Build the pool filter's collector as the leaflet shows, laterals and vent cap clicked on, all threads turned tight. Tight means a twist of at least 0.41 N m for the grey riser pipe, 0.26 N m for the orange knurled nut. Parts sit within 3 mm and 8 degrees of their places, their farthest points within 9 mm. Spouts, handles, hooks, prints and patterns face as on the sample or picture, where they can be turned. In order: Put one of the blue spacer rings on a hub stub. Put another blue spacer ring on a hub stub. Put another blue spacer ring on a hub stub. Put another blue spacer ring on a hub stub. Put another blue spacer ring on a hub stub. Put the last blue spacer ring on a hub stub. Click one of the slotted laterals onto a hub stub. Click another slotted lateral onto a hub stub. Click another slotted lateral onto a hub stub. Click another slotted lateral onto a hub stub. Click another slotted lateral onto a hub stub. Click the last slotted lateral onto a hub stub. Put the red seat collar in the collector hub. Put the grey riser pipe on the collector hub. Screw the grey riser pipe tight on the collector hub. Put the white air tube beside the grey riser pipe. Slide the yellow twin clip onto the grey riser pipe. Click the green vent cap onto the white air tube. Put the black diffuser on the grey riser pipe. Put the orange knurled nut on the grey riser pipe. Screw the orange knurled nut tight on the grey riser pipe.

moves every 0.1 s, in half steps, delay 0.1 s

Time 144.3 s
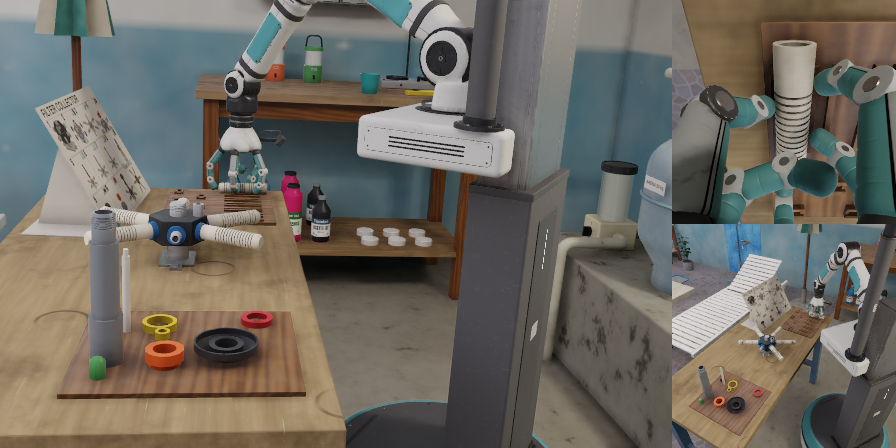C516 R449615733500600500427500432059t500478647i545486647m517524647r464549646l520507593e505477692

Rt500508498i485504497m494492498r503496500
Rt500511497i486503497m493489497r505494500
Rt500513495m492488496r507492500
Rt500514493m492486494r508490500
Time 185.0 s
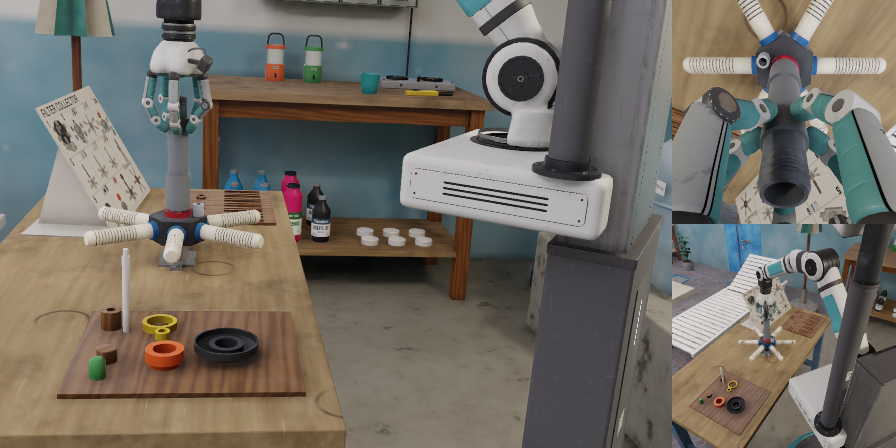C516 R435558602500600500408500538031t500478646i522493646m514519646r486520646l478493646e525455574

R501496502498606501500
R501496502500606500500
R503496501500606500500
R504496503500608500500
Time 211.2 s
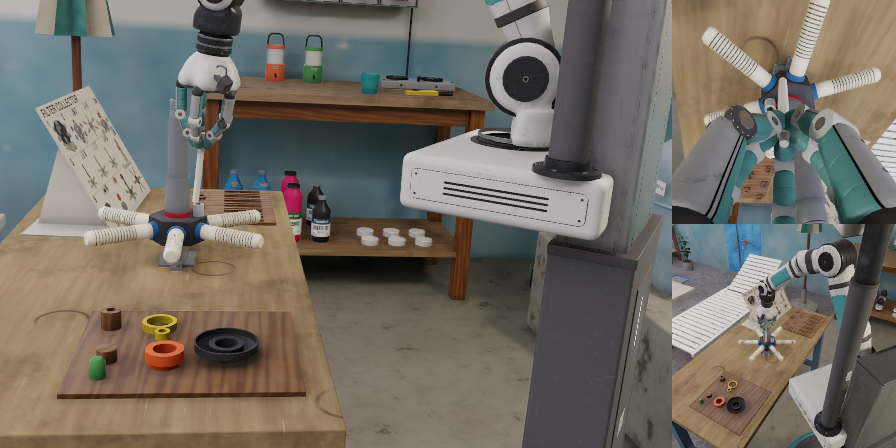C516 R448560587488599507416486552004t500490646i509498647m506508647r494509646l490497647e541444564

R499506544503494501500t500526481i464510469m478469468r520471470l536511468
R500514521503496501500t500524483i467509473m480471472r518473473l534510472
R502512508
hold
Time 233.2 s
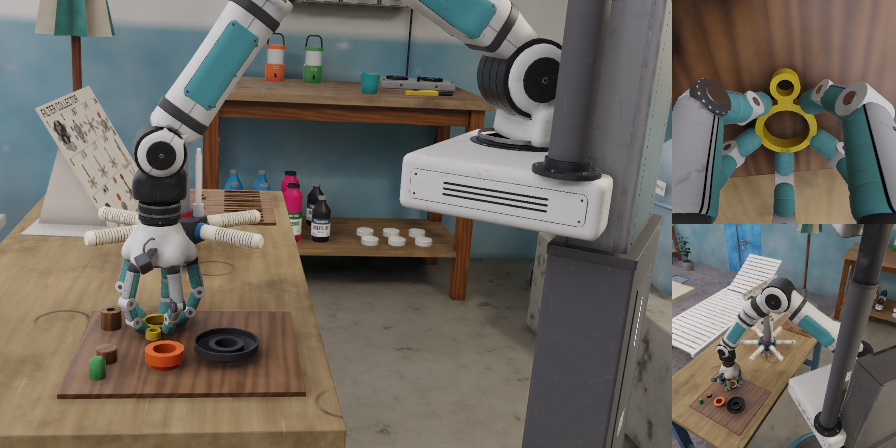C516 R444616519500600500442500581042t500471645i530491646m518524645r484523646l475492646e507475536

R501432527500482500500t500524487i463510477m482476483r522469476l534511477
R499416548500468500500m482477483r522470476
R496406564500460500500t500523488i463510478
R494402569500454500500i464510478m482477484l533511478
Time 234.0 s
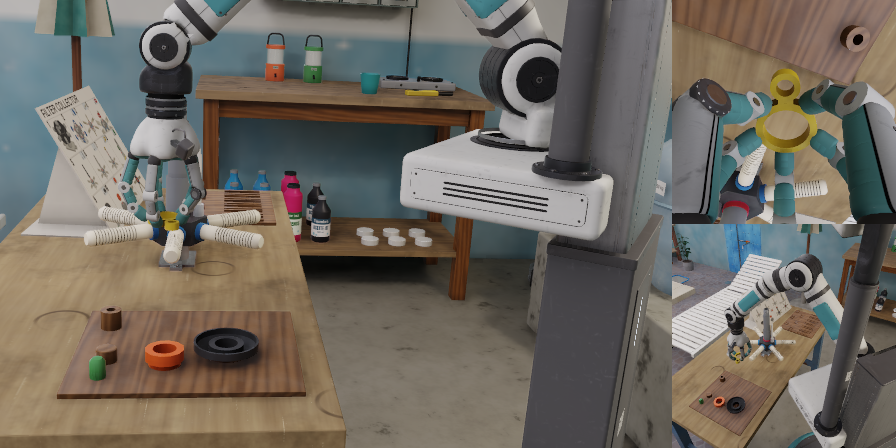C516 R442580541500600500409500541042t500471645i530491646m518525645r484523646l475492646e522456550

R494402574500452500500
R494404578502450499500
R493410583503450501500t500522488m482478484
R492416591501452502500
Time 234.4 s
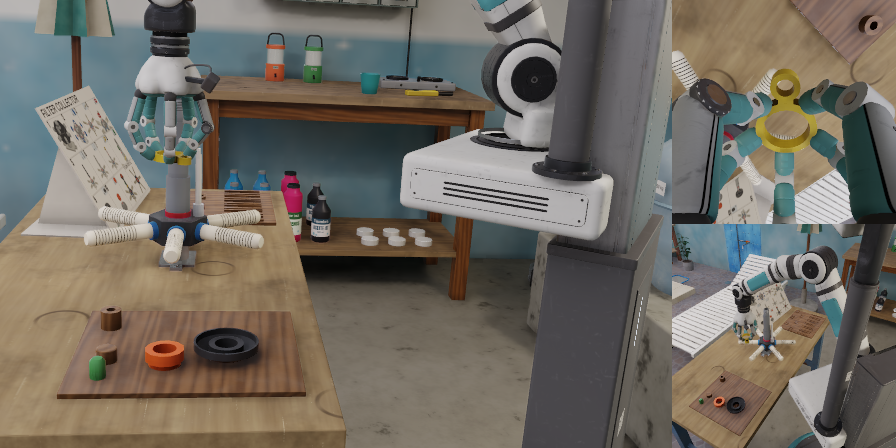C516 R440559558500600499400500505042t500471645i530491646m518524645r484523646l475492646e530449556

R492426598502452499500
R490436603502450499500
R492442607502450499500t500523488i463510477r523470476
R492442607500452500500
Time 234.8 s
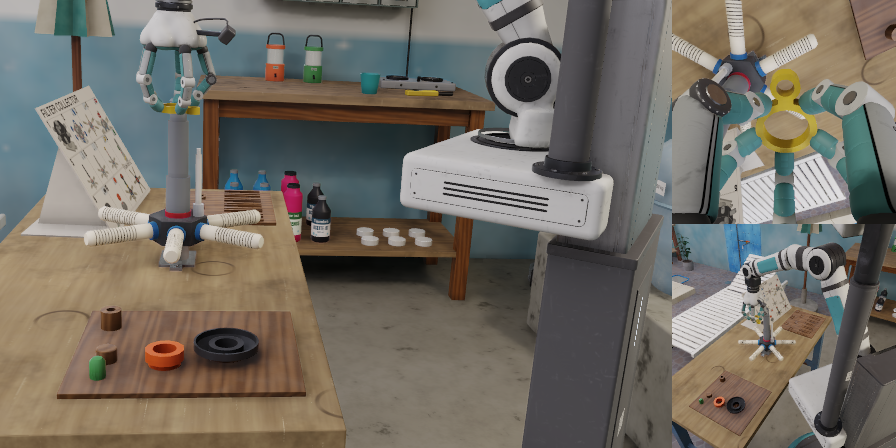C516 R438543579500600500405500469042t500471645i530491646m518525645r484523646l475492646e533447563

R493448604500452500500
R492464595503452501500
R495504562503462501500
R499542528500474500500
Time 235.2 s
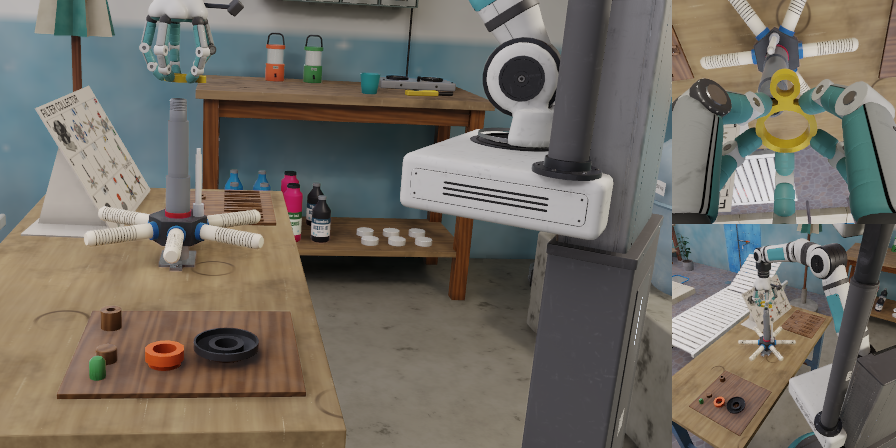C516 R435535601500600500422500438042t500471645i530491646m518525645r484523646l475492646e531450570

R501554506500486500500t500522488i464509478m482479485l533510478
R503550501
R504540500
R504530500
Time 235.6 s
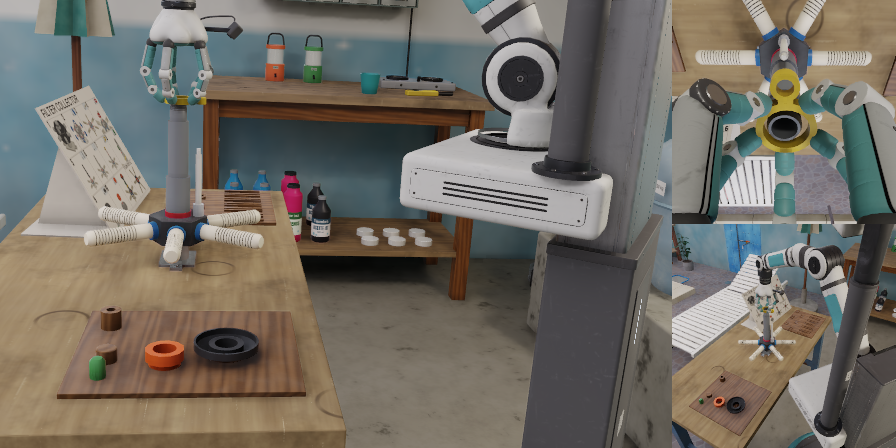C516 R435546602500600500428500431042t500471645i530491646m518525645r484523646l475492646e528452573

R503516501
R503504501t500523488i463510477
hold
hold
R501504502500502500500
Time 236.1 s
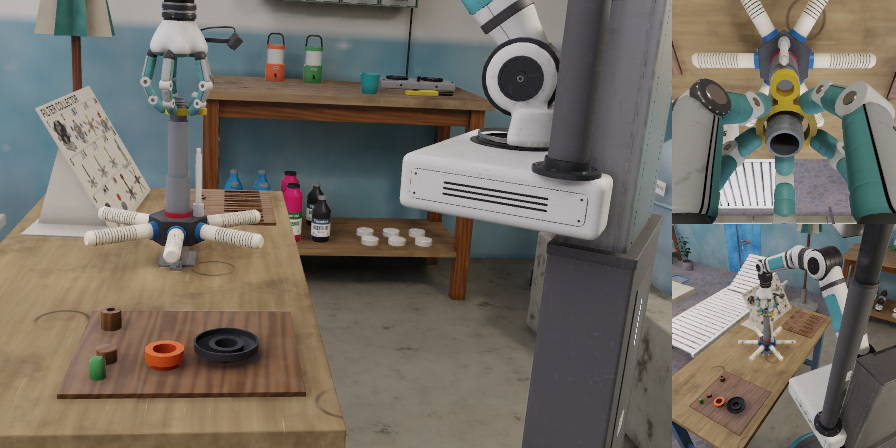C516 R435549602500600500427500431042t500471645i530491646m518525645r484523646l475492646e527453573

R499512503502504499500
R501516502502504499500
R503514501
R503512501
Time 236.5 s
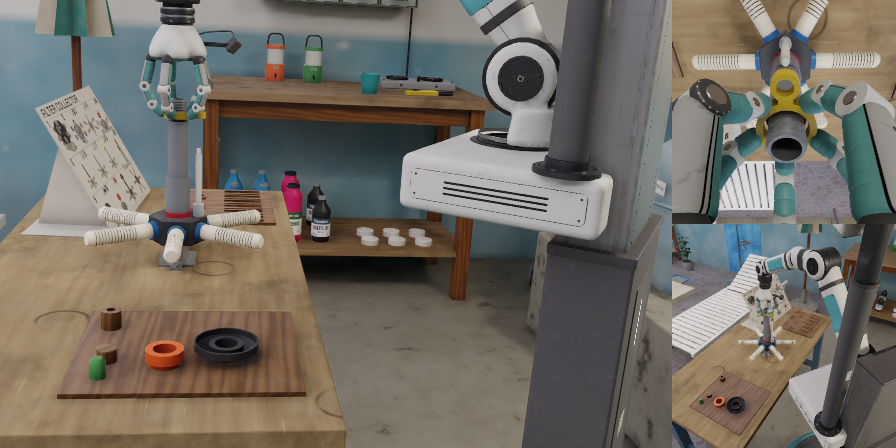C516 R435552603501600501426501433042t500471645i530491646m518525645r484523646l475492646e526454573

R503512501
R503518501
R503528501i463509477m482480486r523471476
R503534501
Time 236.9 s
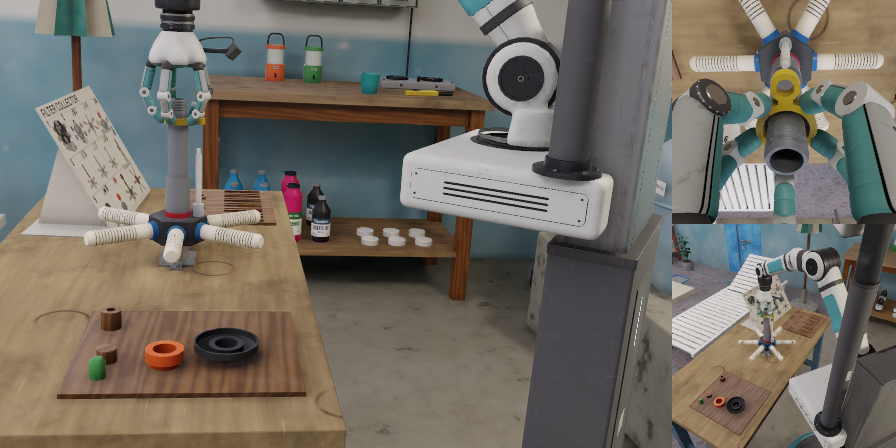C516 R435554603500600501426501433042t500471645i530491646m518525645r484523646l475492646e525455573

R504536500
R504538500
R504536500
R503536501
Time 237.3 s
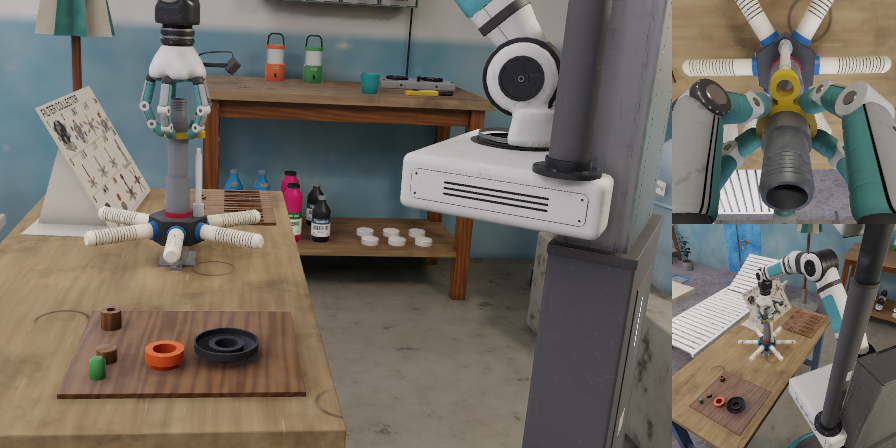C516 R435561603500600501426501433042t500471645i530491646m518525645r484523646l475492646e523456574

R503534501
R504522500
hold
hold
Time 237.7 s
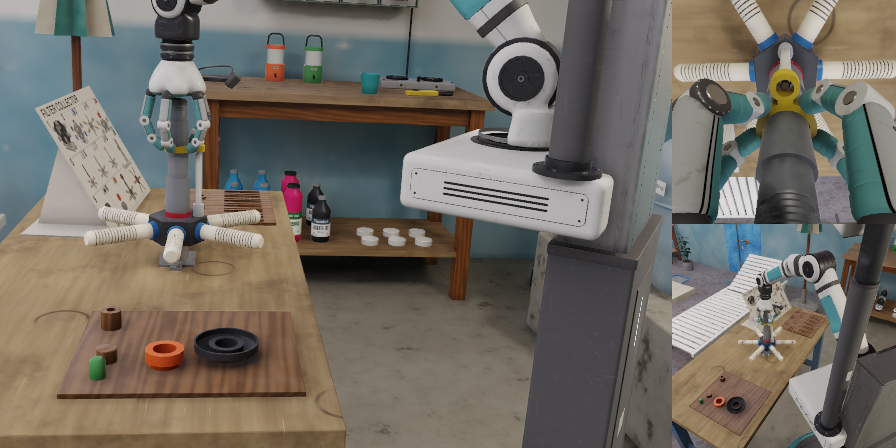C516 R435567603501600501426501433042t500471645i530491646m518525645r484523646l475492646e521458575

R503498501
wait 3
Rt501519490i467509481m484483489r520474481l529509482
Rt500508497i485504494m493493496r509488494l513504494
Rt500499500i500500501m500499500r500500501l500500501
Ri501500500m500501500r500501500l499500500
hold
Rt500500499i500500499m500500499r500500499l500500499
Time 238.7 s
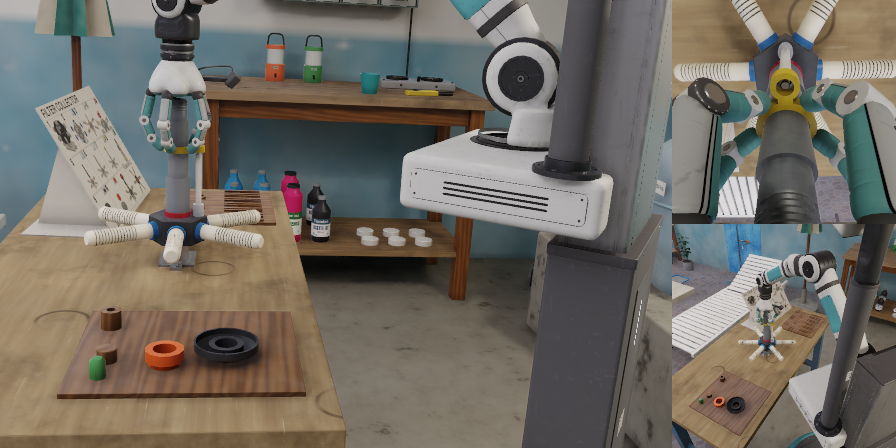C516 R435567603500600501426501433047t500469646i532491647m520526645r483525647l473491647e521458575

Rt500498499i501499499m501501499r499501499l499499499
Rt500494500i504498499m503505500r496505499l494498499
Rt500493501i504498500m504507501r494507500l490497500
Rt500496501m503505501r495505500l492498500
R503496501i501499501m501502502l496499501
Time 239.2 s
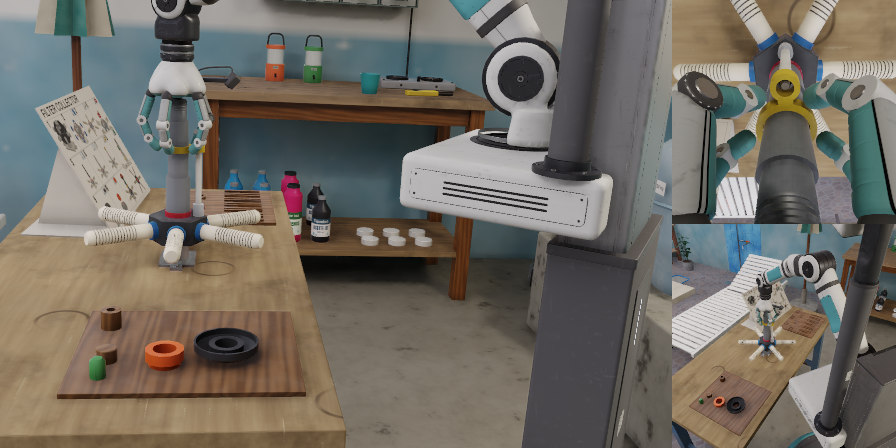C516 R435567603501600501426501433059t500463646i536489646m523531645r479530646l466489646e521458575

R503488501m499499501
R503480501r500499500
R507480501499510507500i499500500m499498500
R514488501497520515500r501500500
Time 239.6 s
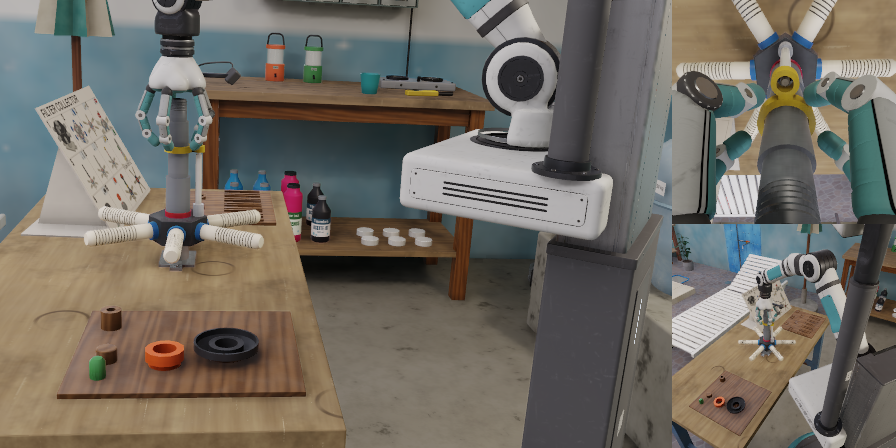C516 R435564603500600501425500434060t500462646i536488647m523531647r477531646l464489647e522457574

R519496501496526518500
R520500503494530519500
R518502504493530520500
R520502503493530520500
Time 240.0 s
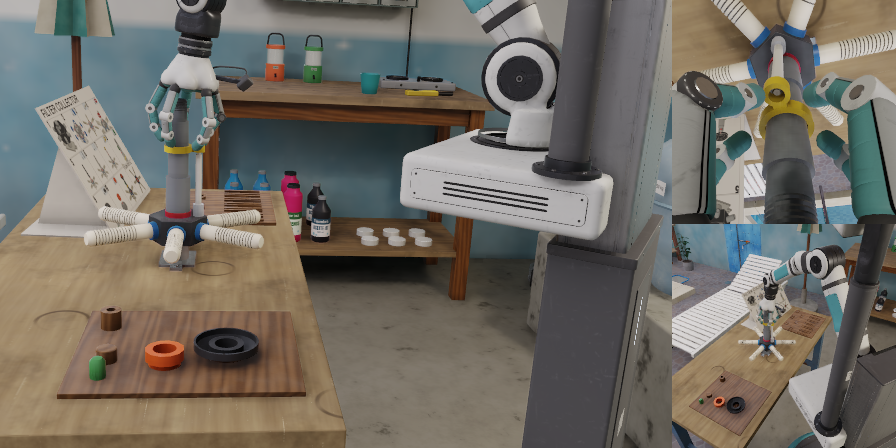C516 R438564603486599499414487450059t500462646i536488647m522530647r478531646l464489647e529452574

R519504501492530518500
R519504501490528519500
R519504501488528520500t500500501r500497500
R522504502487528518500r500494500
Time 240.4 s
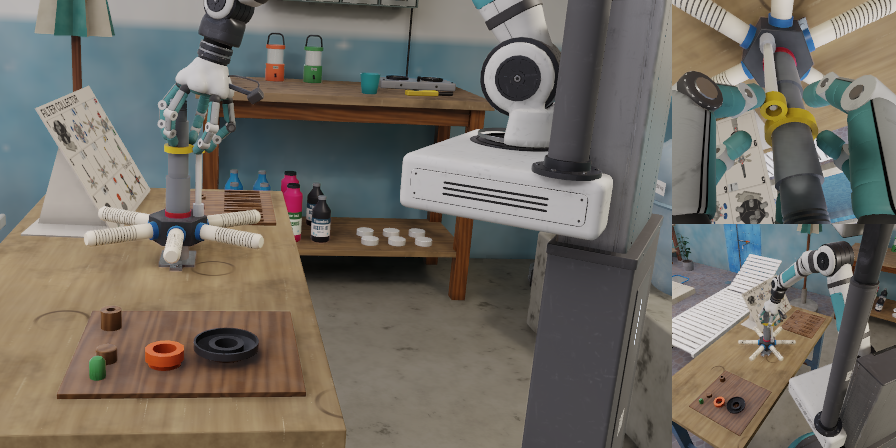C516 R440565603471596497409472471062t500463646i536488647m522530647r478536647l464489647e536448573

R520508503490522515500r500492499
R518512504492516511500r502489498
R515516503494510506500r503488497
R513518502r503488497
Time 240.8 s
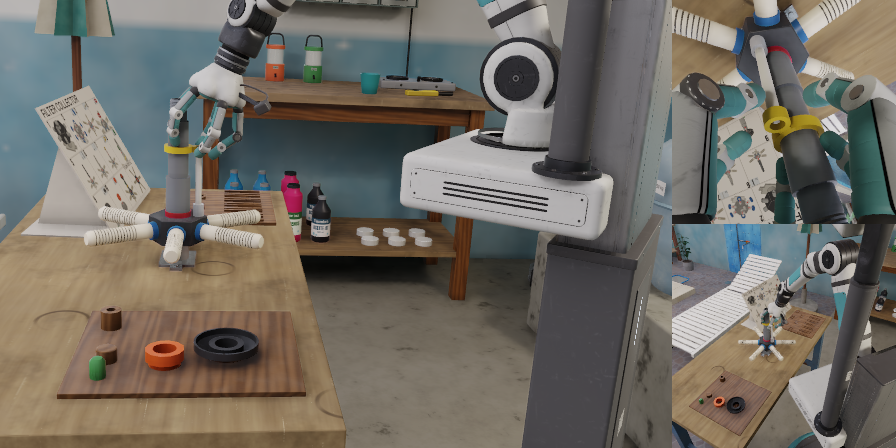C516 R443567603461592495409461488065t500463647i536488647m525534647r475535648l464489647e540445573

R510522501m496496499r504490497
R509528500m495494499
R507530501501498497500m494493499r505492498
R506530499m493491498r505494498
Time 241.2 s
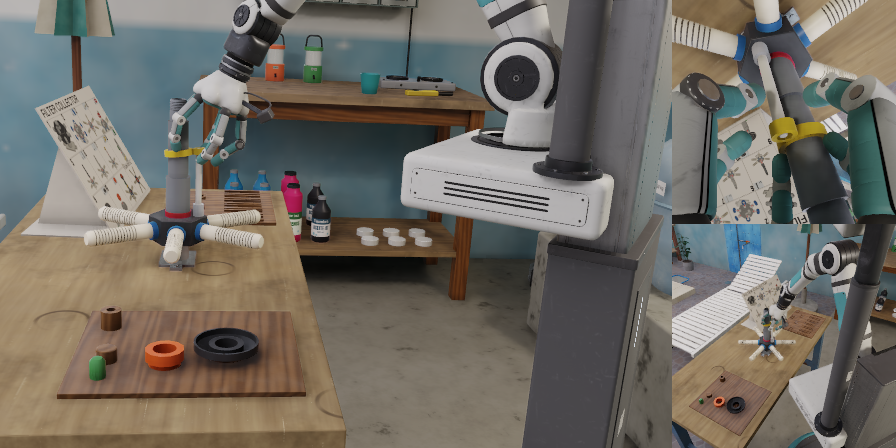C516 R444569604459591495409459489064t500463647i536488647m526536648r476529646l464489647e539446574

R506530499m492490498
Rm491489497r505494499
Rm490488497
Rm489487497
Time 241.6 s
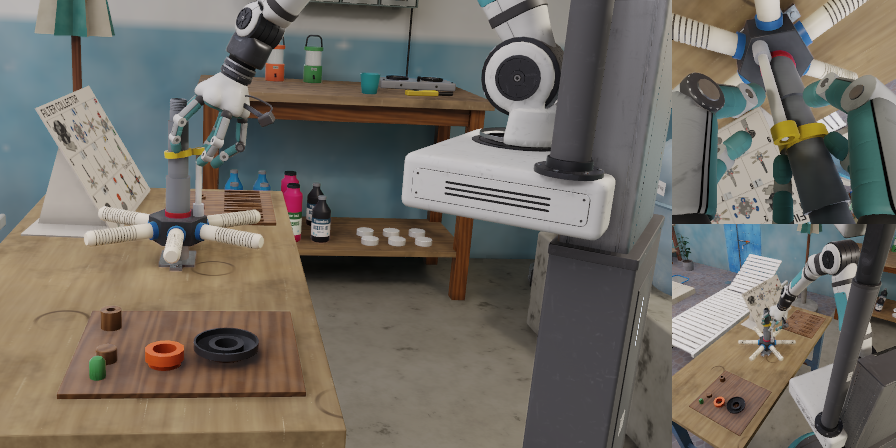C516 R444570604457590496410457488065t500463647i536488647m527536648r476530645l464489647e539446574

Rm488486496r506493500
R504516498m487485496
R501502497m487484495
R499492498m486483495r507494500
R500484500m487484494
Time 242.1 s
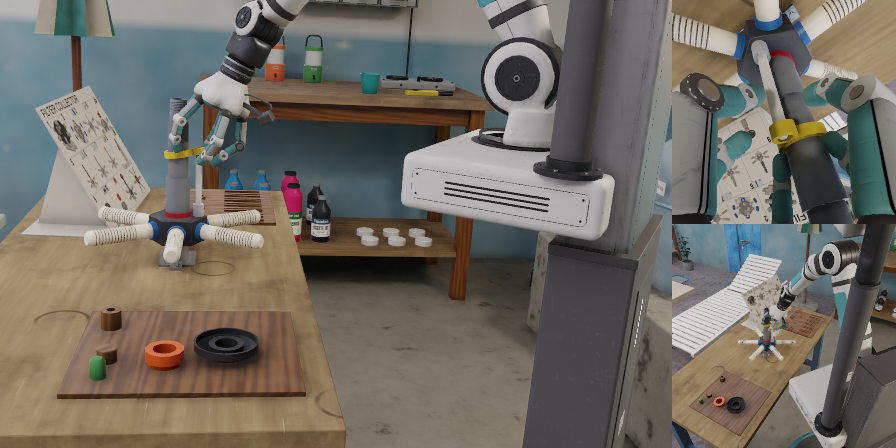C516 R444569603458591496410458488062t500463647i536488647m525534648r476529647l464489647e540446574

R503484501m487487494r507498499
hold
Rm487490494r507501498
Rr507502498
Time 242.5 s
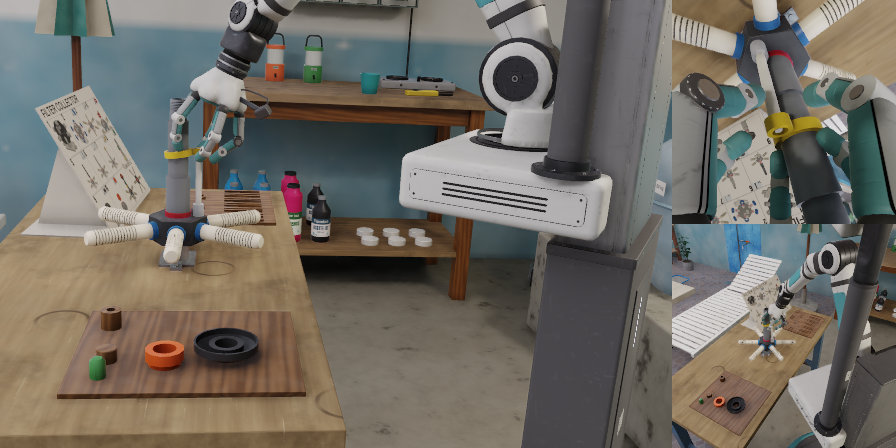C516 R443568603461592495409461488057t500463647i536488647m523528647r476525647l464489647e540446574

R503498501500500500500m487491494
Rm487492493r508503498
Rr508503498
Rm488493494r509504498
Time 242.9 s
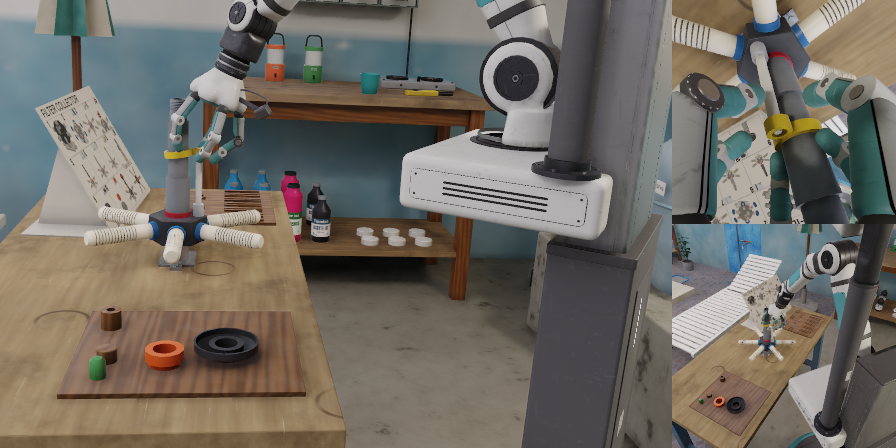C516 R443569603462592495408462489057t500463647i536488647m522528647r475527647l464489647e539446574

R504494503r509504498
Rr510505498
R503498501500500500500m487493495
Rr511505499
Rm487493495r511505499
Rr512506499
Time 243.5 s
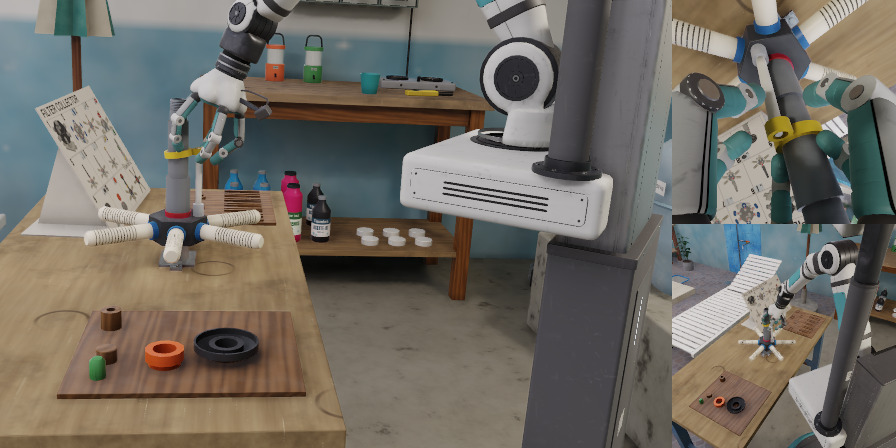C516 R443569603462593495408462490059t500463647i536488647m522530646r475528646l464489647e539446574

R503498501500500500500
Rm487493495r513506499
hold
Rm487493495r514507499
Rt500499500i501500500m488494496l499499500
Rt500495500i504499500m490498496r511511499l496498500
Rt500492500i508498500m492501497r509515499l493497500
Rt500490500i510497500m495505497r506519498l490497500
Rt500489500i511496500m498509498r503523498l489497500
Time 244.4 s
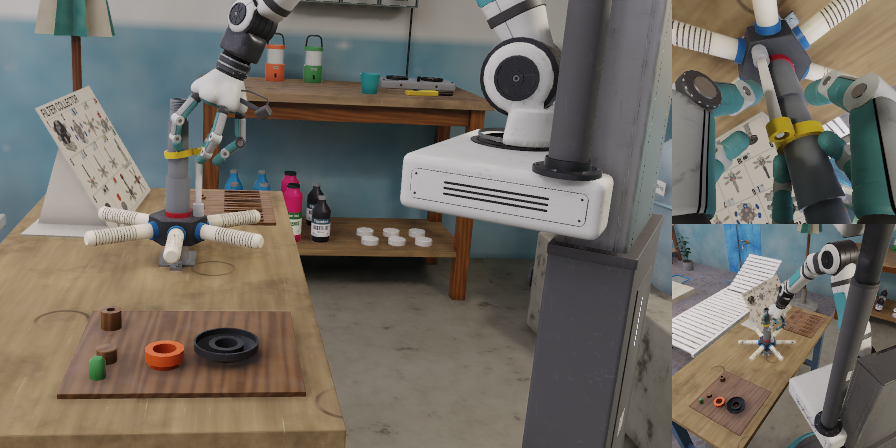C516 R444569603463593495408462490064t500458647i539488647m523532646r476531646l461487647e539446574

Rt500489500i511496500m502513499r499527498l488497500
Rt500490500i510496500m504515500r496529499l490497500
Rm506515500r496525498
Rm507507501r494502501
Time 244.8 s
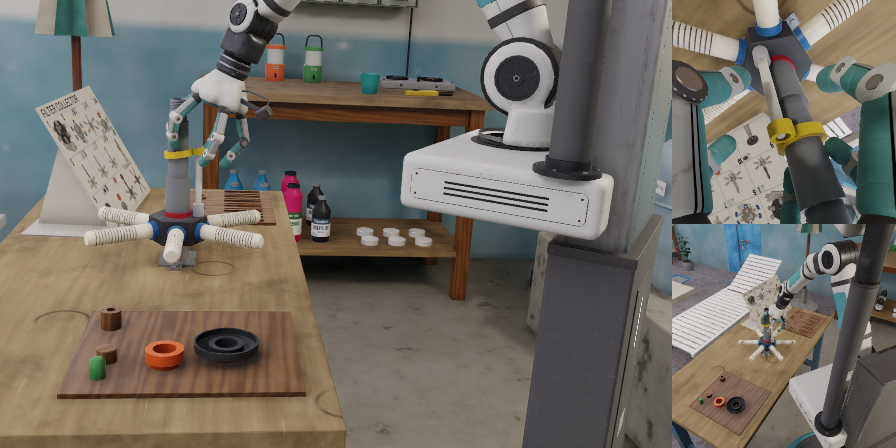C516 R444569603463593495408462490093t500445647i552483647m525543645r475554645l448483647e539446574

Rm507500502r493489502
Rr495485503
Rr497490501
Rr499495500
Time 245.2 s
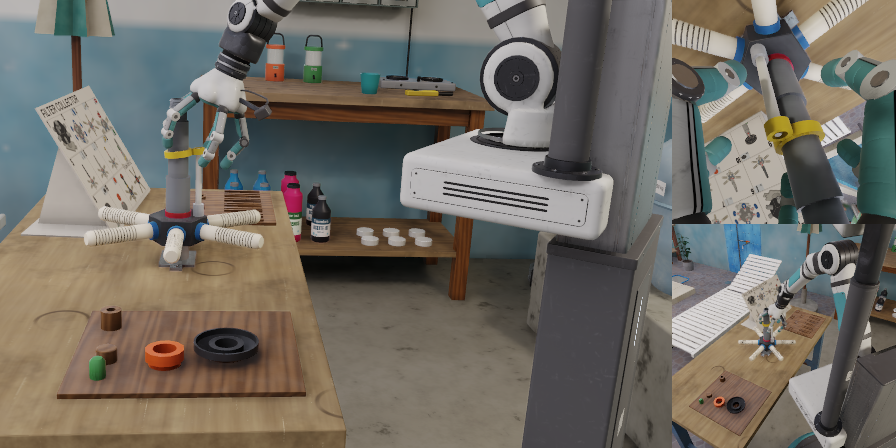C516 R443569603463593495408462489103t500442647i555482647m533549646r467552646l445482647e539446574

Rm500499500
Rr500499500
Rt500503500i490504500m502502500r498502501l510503500
Ri488504501r498502500l512504501
Ri488504501l512504501
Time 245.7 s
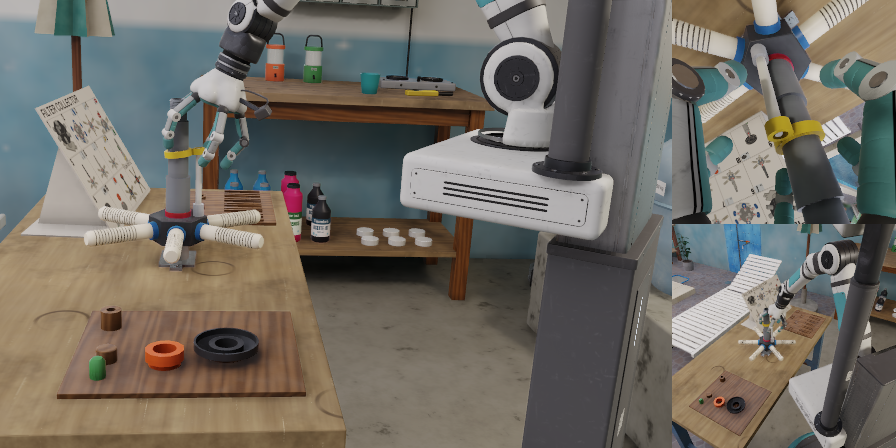C516 R443569603462593495408462490101t500443647i551483647m534548647r465548647l449484647e539446574

Ri488504501l511503501
Ri487504500l512504500
Ri487504499l513504499
Ri489504498l512504498
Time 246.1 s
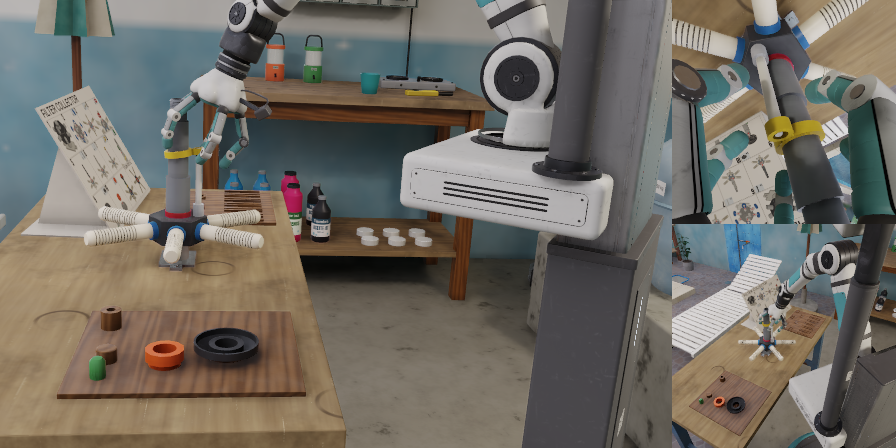C516 R443569603462593495408462490102t500445647i536488648m535549647r464549646l463488648e539446574

Rl508502499
hold
hold
R501500502501498502500i499500500
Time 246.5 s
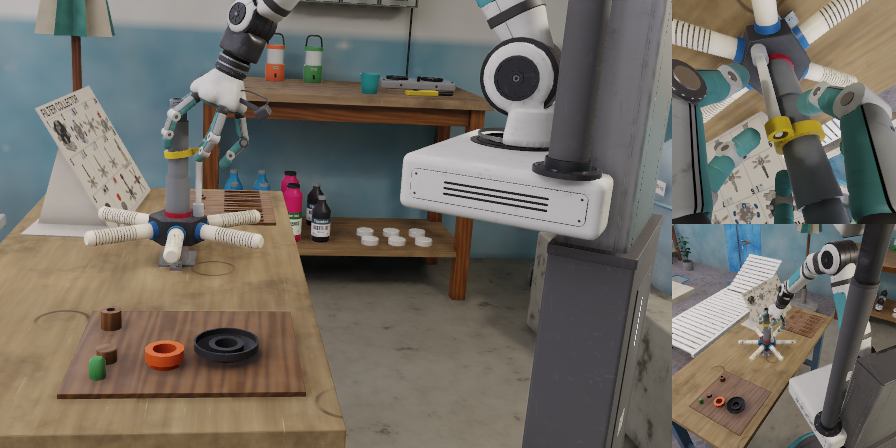C516 R443569603462593495408462490102t500445647i528491646m535549647r464549646l472491647e539446574

R498504505500496504500
R498510505
R499514503501498502500
hold
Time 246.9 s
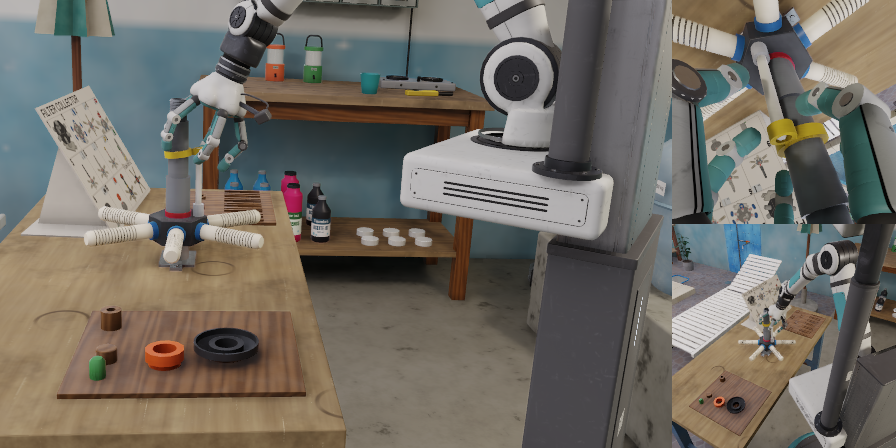C516 R443571604461592495409461488102t500445647i527491647m536549647r464549646l473491647e538447575

R503502501501500502500
hold
R503498501
Rt500513500i492503501l509503501
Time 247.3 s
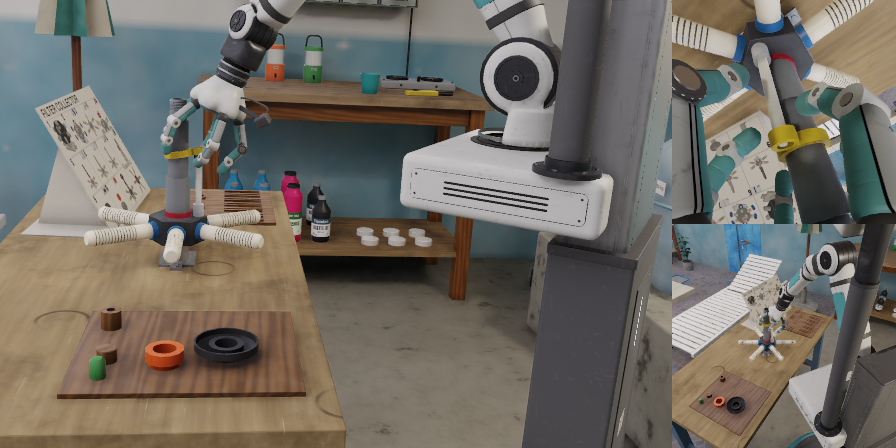C516 R443572604460592495409460487102t500445647i527491647m536549647r464549646l473491647e537447575

Rt500520501l508503501
Rt500520501i492503501l508503501
Rt500520499i492502500l509503499
Ri491503499l509503499
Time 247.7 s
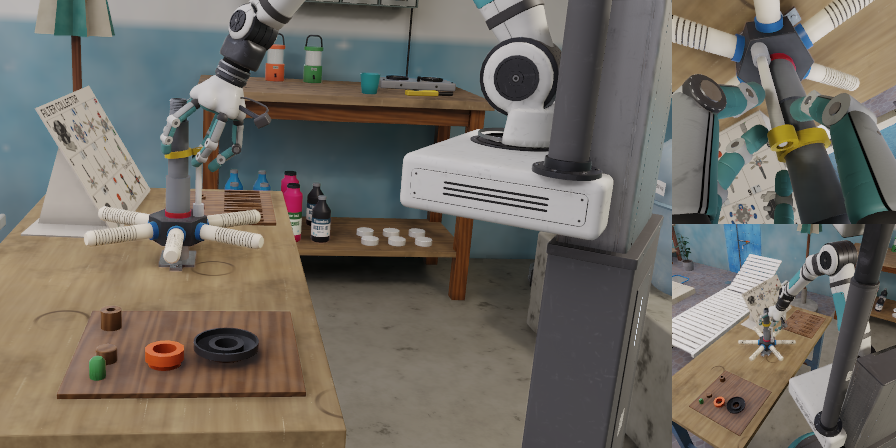C516 R442572603460592495409460487089t500464648i520494648m536549647r464549646l480494648e537447575

hold
hold
hold
hold
hold
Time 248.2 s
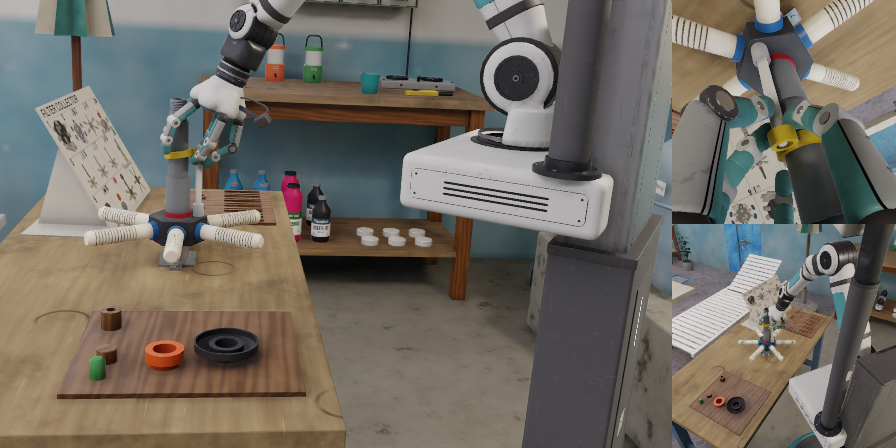C516 R442572603460592495409460487082t500475647i512496647m536549647r464549646l489496647e537447575

hold
R504498498
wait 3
Rt500482500i508497500l492497500
Rt500481500
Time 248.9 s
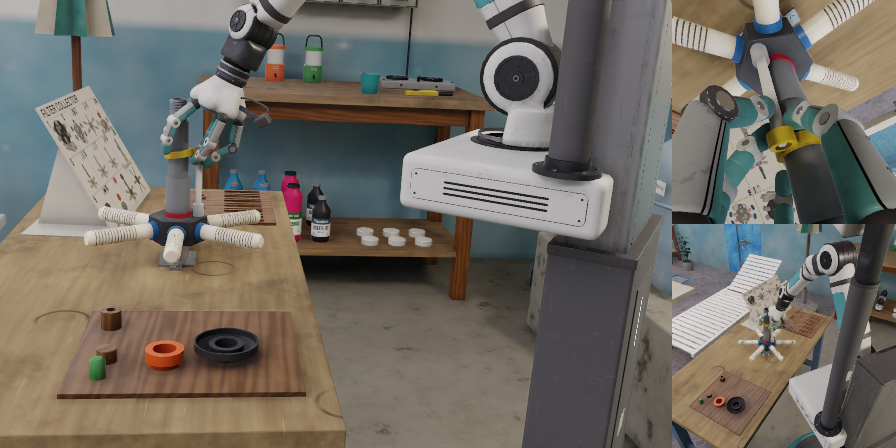C516 R443572603460592495409460487082t500475647i512496647m536549647r464549646l488496647e538447575

Rt500480500i508497500l492497500
Rt500483500i508497500l492498500
Ri509497500l491497500
Ri507498500
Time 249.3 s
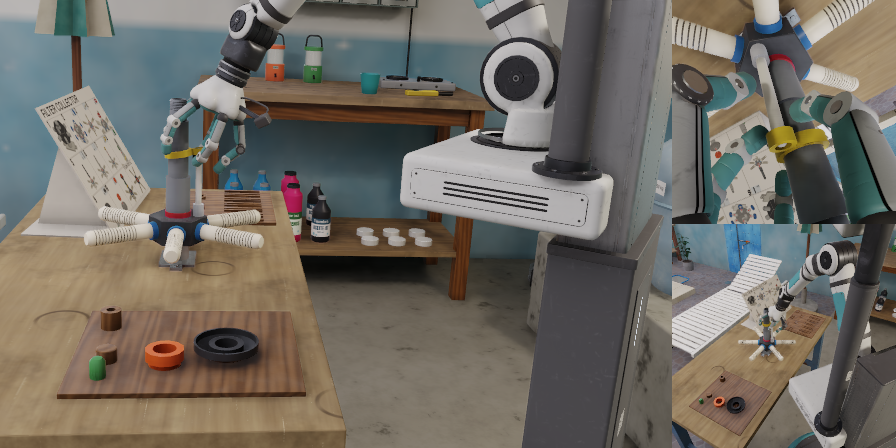C516 R443572603460592495409460487099t500450647i521493647m536549647r464549646l479493647e538447575

hold
hold
hold
R504488503
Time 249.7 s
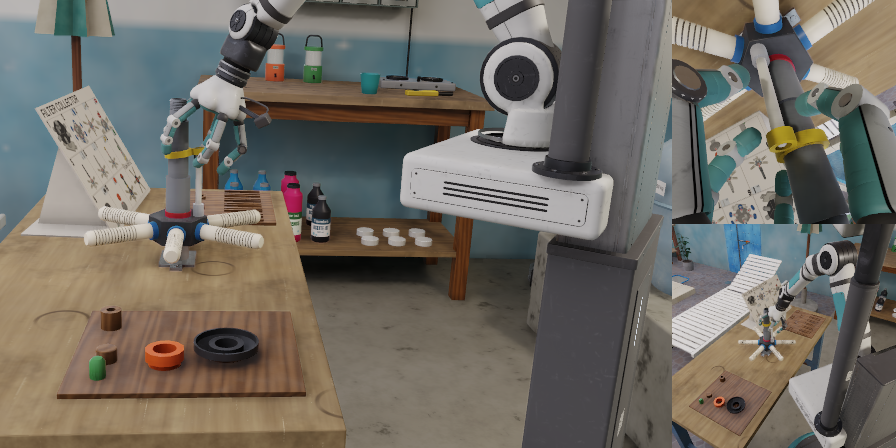C516 R443572603460592495409460487102t500445647i527491647m536549647r464549646l473491647e538447575

R504478503499500498500
R504476503
R505480502499502498500
R504488500
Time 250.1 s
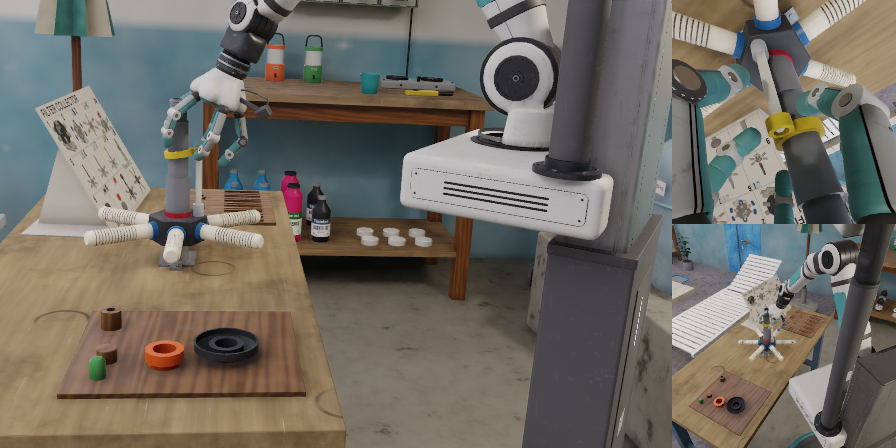C516 R443568603461592495409461488102t500445647i527491647m536549647r464549646l473491647e539446574

R503494501
hold
hold
Rt500502500i509497500m499499500r501498500l491497500
Rt500506500m497496500r503496500
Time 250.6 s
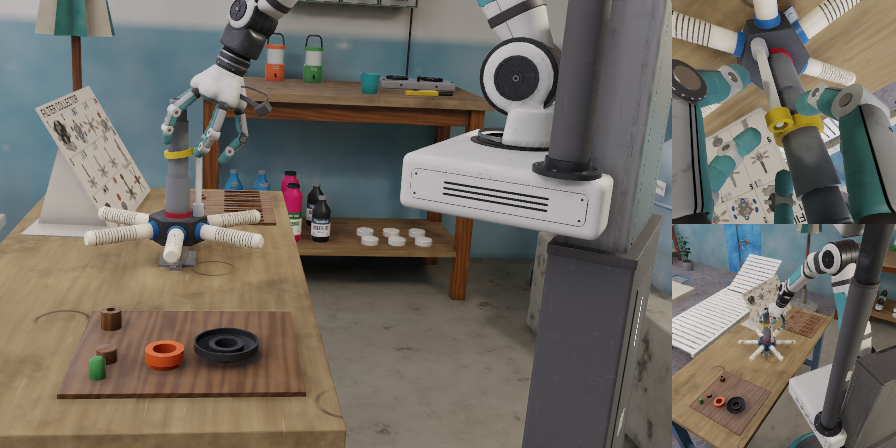C516 R443567604461592495409461489102t500445647i527491647m536549647r464549646l473491647e540446574

Rt500509500m495493500r505493500
Rt500511500m494491500r507491500
Rt500511500m493490500r507490500
Rt500506500m493490500r507490500
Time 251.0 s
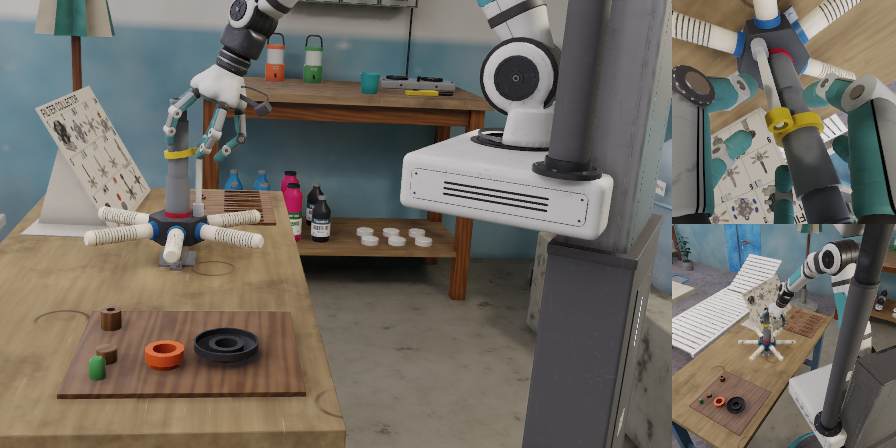C516 R443567604461592495409461489083t500456647i536488647m530542647r469542646l464488647e540446574

Rt500505500m493490500r507491500
Rt500504499i495501499m498497499r502497500l505502499
Rt500511496i485505495m493491496r506492497l515505495
Rt500501500i501500500m496495500r503497500l499500500
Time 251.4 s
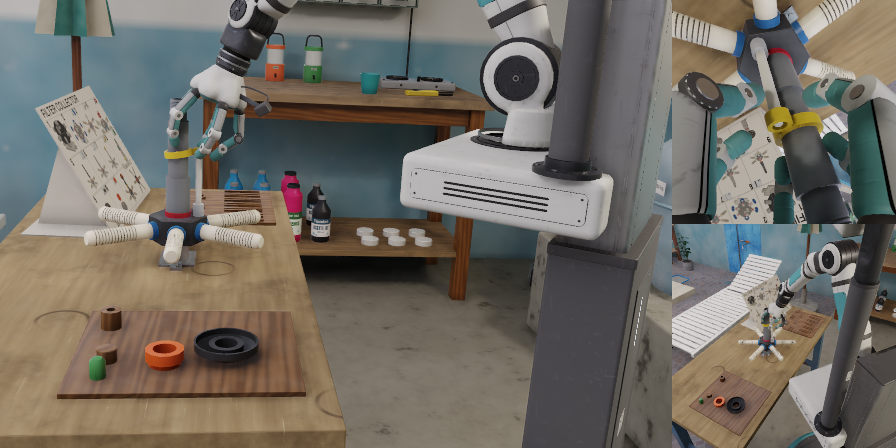C516 R443567603461592495409461488066t500463647i534489646m526535647r475534647l466489646e540446574

R503500501t500498501m496494500r503496500
R505506502i508497502m495495500r503497501
R507514501m495494499l496499501
R509518500t500499500m494494499r504497500
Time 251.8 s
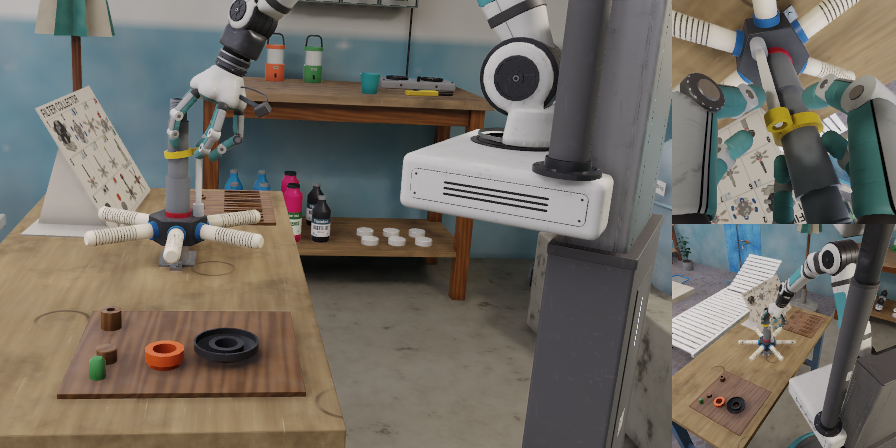C516 R443567603461592495409461488063t500463647i535489646m525534647r476532647l465489647e540446574

R509522500m494493499
R508522502m493493498r505496499
R510522501m493493498
R509526500m492493498r506495499
